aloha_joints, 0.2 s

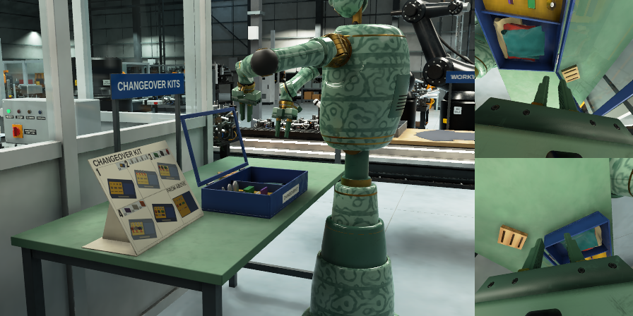R joints 85 20 -112 106 93 -65 23, 366 -12 219, 2 23 -97, -100 10 0, 40. L joints 63 74 -71 126 103 -81 -12, 375 275 319, 19 -26 -95, 98 9 17, 19. Torso joints 518. Base. Camera -710 1940 504, 55 -82 -17, -83 -56 -1
[1.099, 1.295, -1.245, 2.200, 1.798, -1.413, -0.213, 0.18, 1.476, 0.357, -1.953, 1.842, 1.621, -1.130, 0.396, 0.37, 0.518, 0.000, 0.000, 0.000]

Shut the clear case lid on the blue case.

[1.146, 1.361, -1.200, 2.222, 1.869, -1.435, -0.214, 0.18, 1.489, 0.437, -1.967, 1.890, 1.619, -1.133, 0.380, 0.37, 0.518, 0.000, 0.000, 0.000]
